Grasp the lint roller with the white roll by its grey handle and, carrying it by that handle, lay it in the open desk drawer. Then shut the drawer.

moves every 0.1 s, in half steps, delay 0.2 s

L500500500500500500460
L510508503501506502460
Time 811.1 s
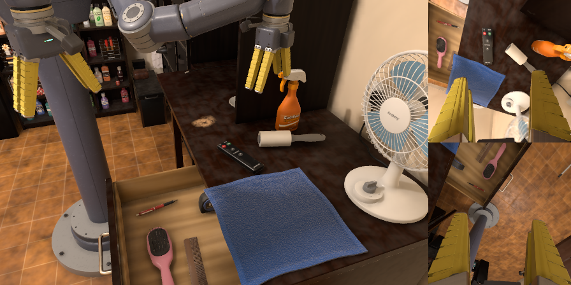C536 R424573386500600500435500424110e343513354 L537588442500600500564500576110e455554450

L526522506504516502460
L532528507506524501460
L527524507507530503466
L521518505507534503500
L521518505507534503500
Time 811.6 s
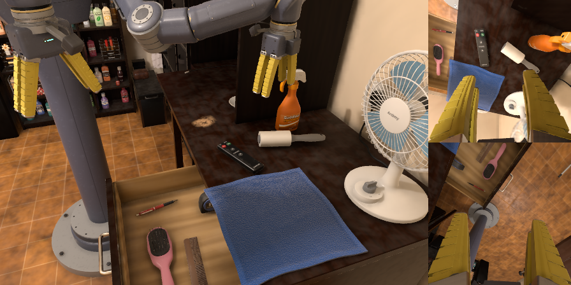C536 R424573386500600500435500424110e343513354 L543593443498600504576498565075e461555454

L518518504507534503500
L519516506508536504500
L520516503508536504500
L520516503507534503500
L519516506508536501500
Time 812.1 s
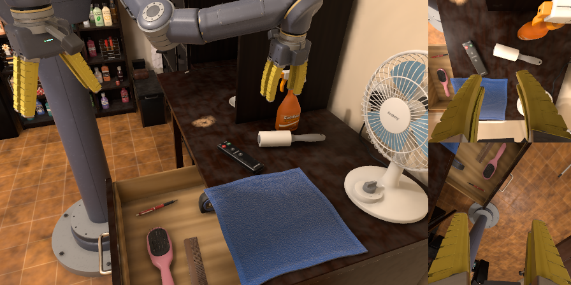C536 R424573386500600500435500424110e343513354 L548597444497599513593498536067e467553457

L518516504508536501500
L518516504507534503500
L519516506507534503500
L520516503508536504500
L520516503508536504500
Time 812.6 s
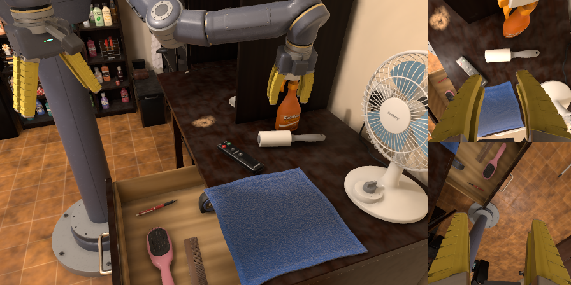C536 R424573386500600500435500424110e343513354 L553602446500598520600499503067e471553460

L519516506508534501500
L518516504508534501500
L518518504507536503500
L519518506507536503500
L519518506508534504500
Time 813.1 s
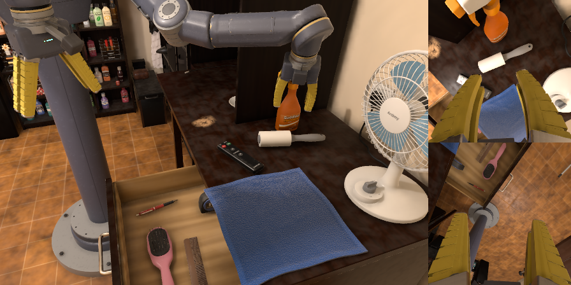C536 R424573386500600500435500424110e343513354 L558606447505596527595504470067e475553463

L518516504508534504500
L518516504507536503500
L516518505507536503500
L518518504508534501500
L519518506508534501500
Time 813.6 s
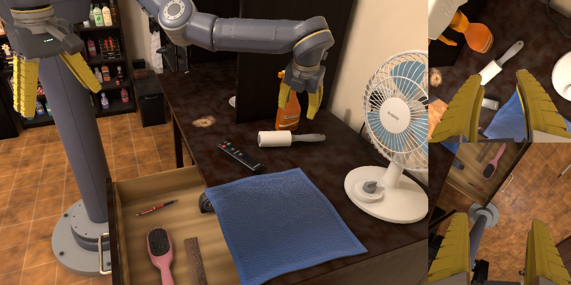C536 R424573386500600500435500424110e343513354 L563611448512594532580510440067e478554465

L516518505508536504500
L516520505508536504500
L516520505507534503500
L516518505507534503500
L516518505507536503500
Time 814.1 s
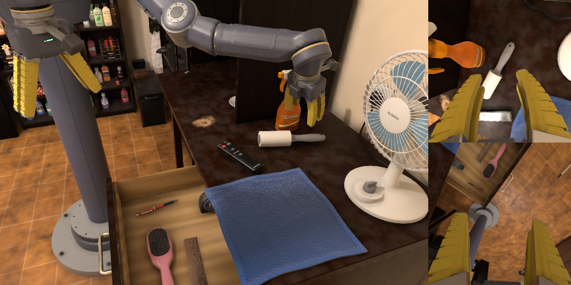C536 R424573386500600500435500424110e343513354 L568616450519592534556518419067e479556467

L516520505510536503500
L515520504510534503500
L516520505507534503500
L516524508507534503500
L517528510507534503500
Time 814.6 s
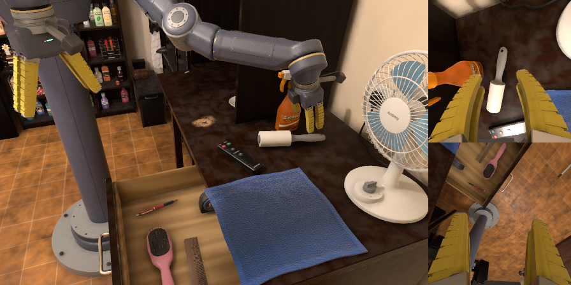C536 R424573386500600500435500424110e343513354 L572622451528590533525526407067e479560469

L520534510507528503500
L518538512504516502500
L514530509500508500500
L506516505
L500506500
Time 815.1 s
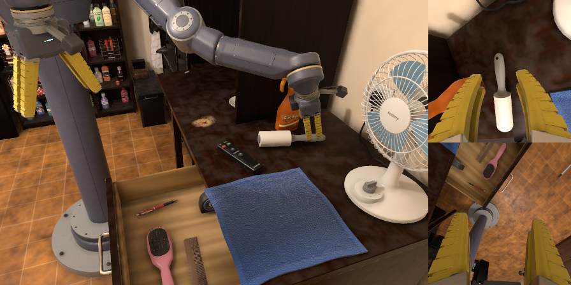C536 R424573386500600500435500424110e343513354 L577630454533589531505531405067e482562474

hold
hold
L501500502
L507512510490500500500
L511524519480500500485
L514534519473500500500
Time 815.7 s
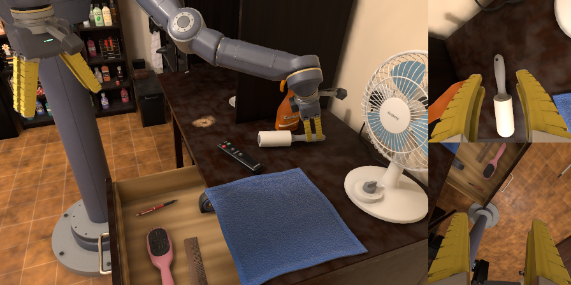C536 R424573386500600500435500424110e343513354 L578632455533590528505528404067e481564474

L514538512473500497500
L516540508483500497500
L514540505
L512532503
L507520503
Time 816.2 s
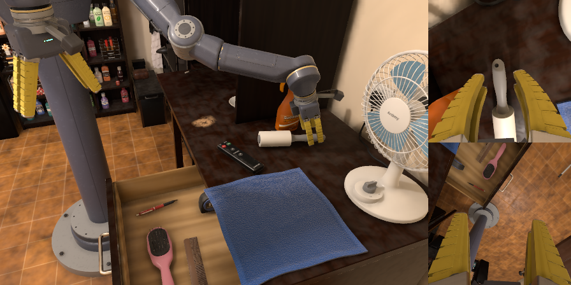C536 R424573386500600500435500424110e343513354 L582642458534593512505511401053e482568479

L504508502
L500504500498500501500
hold
L500500500500500500460
L500500500500500500460
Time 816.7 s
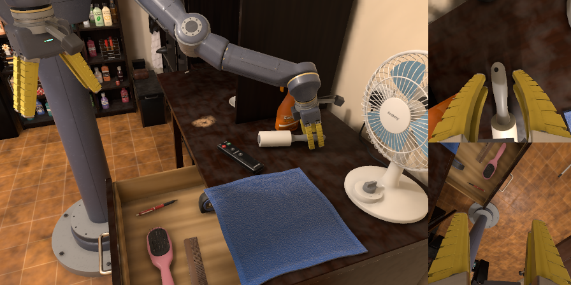C536 R424573386500600500435500424110e343513354 L583645459534593512505511401053e485568481

L500500500500500500460
hold
L500500500500500500460
L500500500500500500460
L500500500500500500471
hold
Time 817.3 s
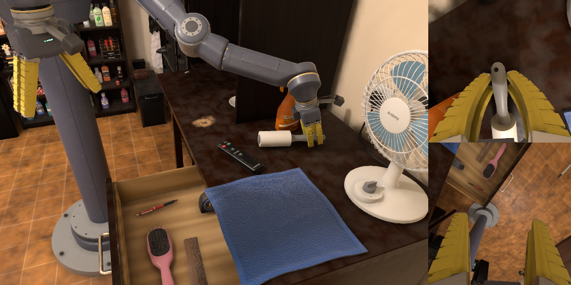C536 R424573386500600500435500424110e343513354 L583645459534593512505511401026e485568481

L500496500
L499474498
L496450498
L489438495
L482444496
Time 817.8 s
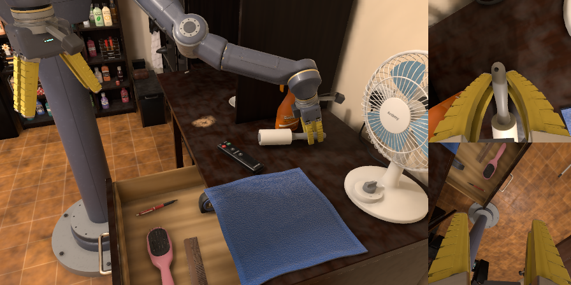C536 R424573386500600500435500424110e343513354 L582640459534593511505510401026e482568478

L485466496
hold
hold
hold
hold
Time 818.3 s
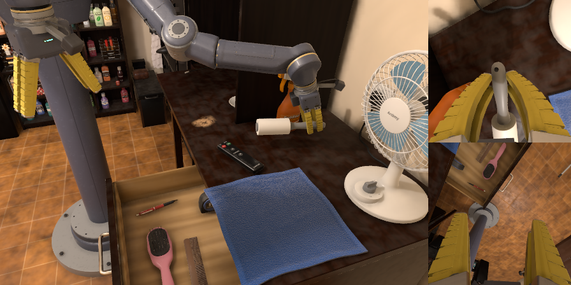C536 R424573386500600500435500424110e343513354 L580632458534593512505511401026e477568473

Le504512512
L500498500e508522524
L501500502e508526529
Le508522529
Le509522530
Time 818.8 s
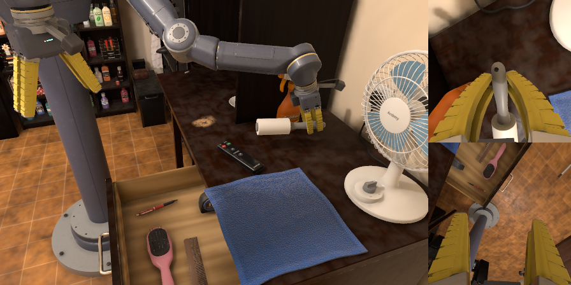C536 R424573386500600500435500424110e343513354 L580632458534593512505511401026e478571477

Le511520532
Le512518531
L500500500e513516532
Le515514531
Le516512533
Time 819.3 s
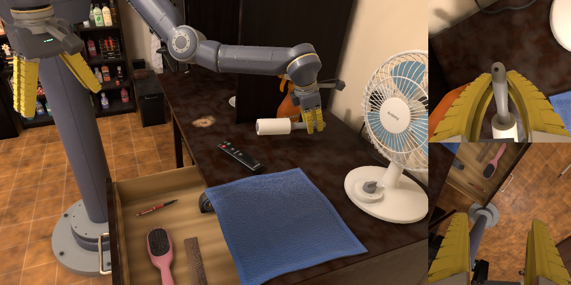C536 R424573386500600500435500424110e343513354 L580632458534593512505511401026e481577485

R498502501500500500460 L497500500e512512531
R491524501500500500460 L477498492e492522516
R481550504499498498460 L452500481e464536501
R471574508501494494500 L426500469498496501500e443546489
R468588511501492492500 L411500466498490501500e434546484
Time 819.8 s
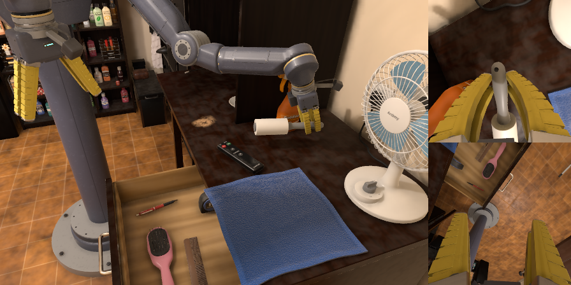C536 R422578386500600500436500423110e341517354 L575632456534593511505510401026e479583491

R464596509501490492460 L403498462498486501500e430542482
R463598510502488489460 L402500460498484501500
R463598510502488489460 L403500461498482501500
R463598510502488489460 L401498463498482501500
R464598511501488487460 L403498461498482501500e432522480
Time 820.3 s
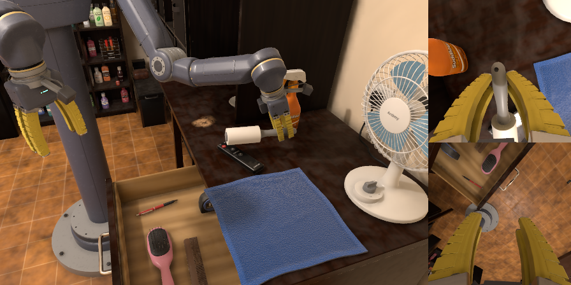C536 R412604389508600502444506417071e327539356 L549632446533594513517507402026e459594486

R463596510501488487460 L404500463498482501500e440520489
R465598510502488489460 L404500463498482501500e439516487
R468598511502488489462 L403500461496482501500e434512484
R471600511501488487500 L400498461496482501500e446514494
R475602510501488487500 L401498463497484500500e464516504
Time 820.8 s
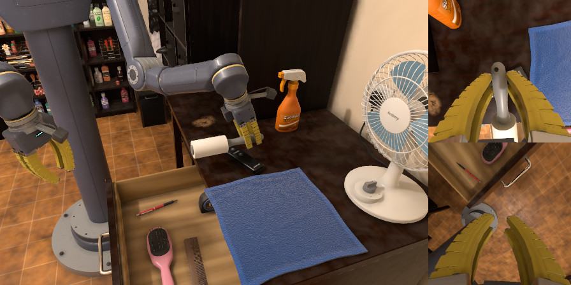C536 R403631392518598505455513412011e311557362 L522632435532594515533504406026e441600482

R483602510502488489500 L403500461498484501500e481516514
R491604509502488489500 L403500461498482501500e492512516
R503604510500490490500 L404502463498484501500e491510511
R514600509499492491500 L404506463497486502500e494508509
R531590512 L410524464e497508510
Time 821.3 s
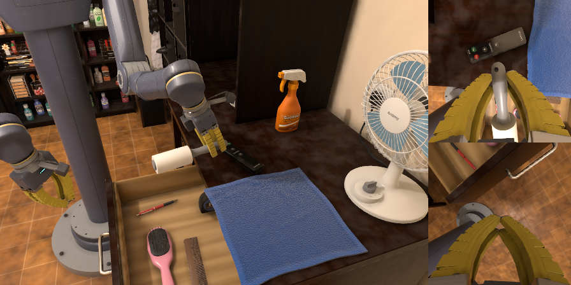C536 R399659395527596509467518408000e305571371 L495631425531594517547501412026e434604485

R542576514500498497500 L423546469498496501500e497508512
R545548514 L449574480e492510513
R538520512 L476594490e496512518
R523504508 L493604497e501510519
R508500501 L500604500e494508512
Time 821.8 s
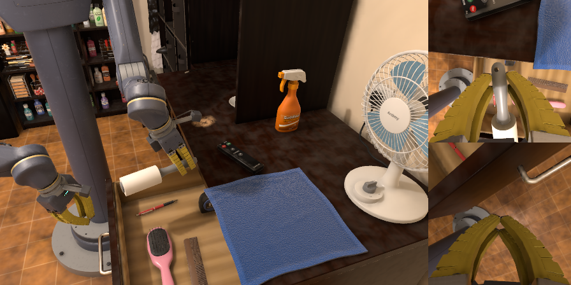C536 R409676398529595510470519407000e315582377 L478646418530594518551500414026e432606488

L503598500e497504507
L503590500e506502505
L504576502e506500501
L503560500e498498497
L503544500
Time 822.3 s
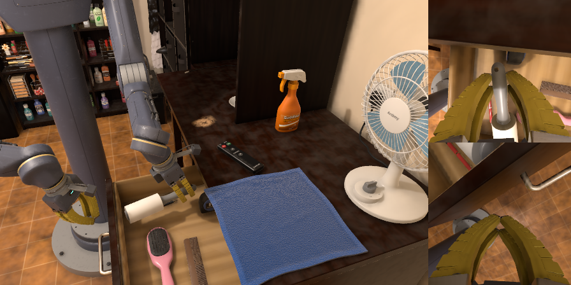C536 R410676398529595510469519407000e316582377 L477671418530594518551500414026e432607489

L503530500498500501521
L500516500
L500504500
hold
hold
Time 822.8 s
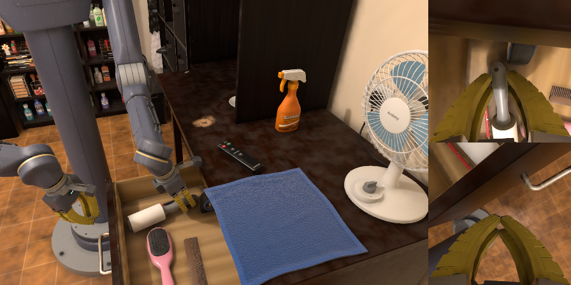C536 R410676398529595510469519407000e316582377 L478679418529594517551500414026e432606487

hold
hold
hold
hold
L500474500
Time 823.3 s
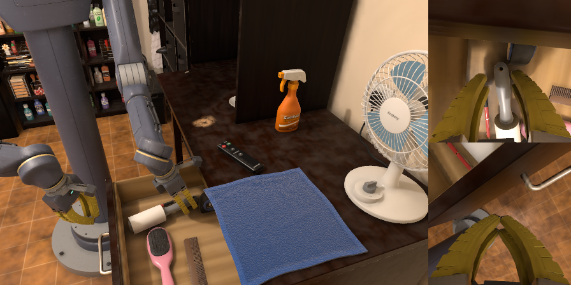C536 R410676398529595510469519407000e316582377 L478679418529594517551500414047e432606488

R504500502 L500446500
R514500505 L502422499e517504513
R523500508 L500418500e527500510
R519500506 L500444500e539496509
L500480500e547492510
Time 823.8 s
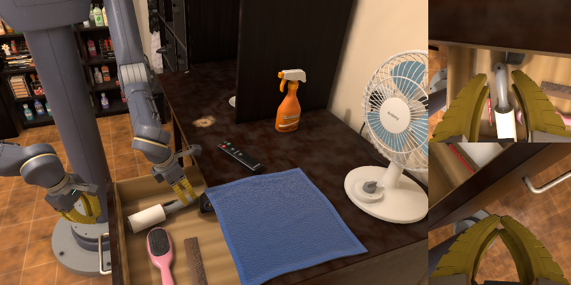C536 R413676399529595510470519407000e318583378 L478664418529594517551499414047e434607491

Le551490510
Le551488510
Le550486508
Le546484506
R507500503 L500482500500500500540e548482505
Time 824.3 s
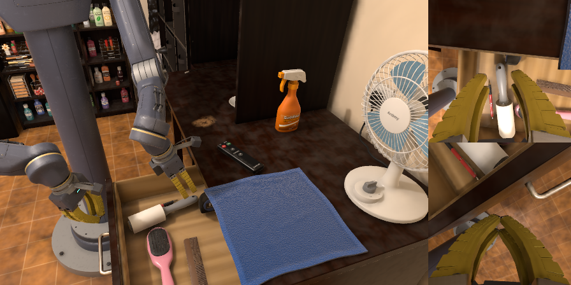C536 R413676400529595510469519407000e319583378 L478661418530594517551500414047e447605493

R520500508 L500442500500500500540e555476505
R534500513 L501410502501500502540e566468502
R539500513500500497500 L506400505501500502540e574458501
R552500517501498492500 L514402512501500502540e582452505
R574502523502498489500 L528408524501500502540e588446513
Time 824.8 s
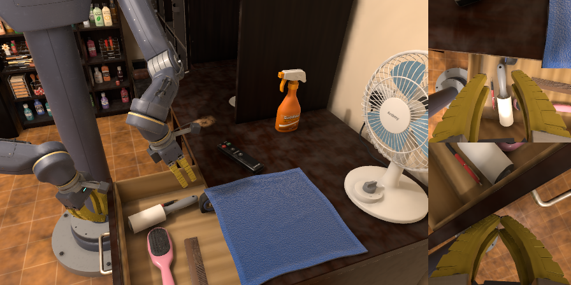C536 R418676401530595510470519407000e323585379 L478645419531594517551499414058e463597494

R590502529503496483500 L540416535501500502539e588444523
R601502533502496479500 L547428540e581448530
R606502534502494476500 L544444537e566454529
R606502534504492475500 L536460529
R605502535504492472500 L521474519
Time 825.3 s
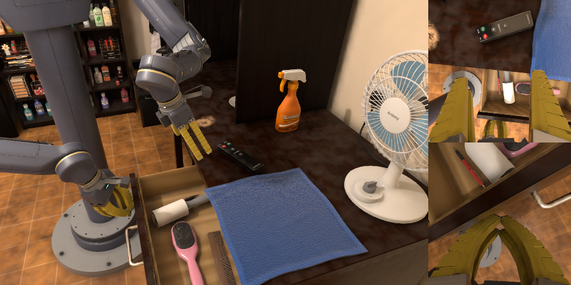C536 R439677408544589514477526406000e336591385 L488624428531594517550499414110e485584501

R606502537504494472500 L510488510
R607500539504494475500
R607500539504494478500
R606498537503494480500
R603498537501496484500
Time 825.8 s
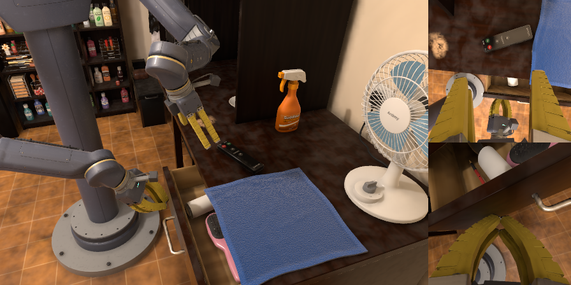C536 R465679417562576520490533406000e352595395 L490621430530594517550500414110e489581503

R595496535500496490500
R581496530499498496500
R566496526
R550496521
R536496516
